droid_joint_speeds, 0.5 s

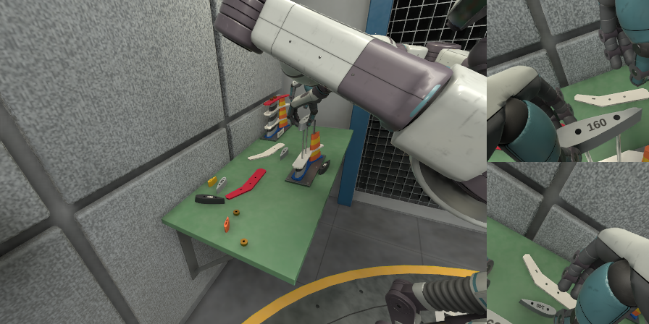R joints 124 67 -89 115 73 -68 41, 712 -298 1124, 0 -1 -100, 99 17 0, 25, tips 21 35 154, 33 81 155, 9 81 155. L joints 143 10 -112 115 67 -73 134, 629 -190 1082, 9 -26 -96, -96 -29 -1, 26, tips 21 -36 153, 33 -82 154, 8 -82 154. Torso joints 456. Base. Camera 137 640 1422, 65 -59 -49, -70 -71 -8

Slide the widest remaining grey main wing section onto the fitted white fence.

[0.00, 0.00, 0.00, 0.00, 0.00, 0.00, 0.00, 0.79, 0.000, 0.000, 0.000, 0.000, 0.000, 0.000, 0.000, 0.000, 0.000, -0.03, -0.01, -0.02, 0.00, -0.04, 0.00, 0.03, 0.90, 0.000, 0.000, 0.000, 0.000, 0.000, 0.000, 0.000, 0.000, 0.000, 0.000, 0.000, 0.000, 0.000]
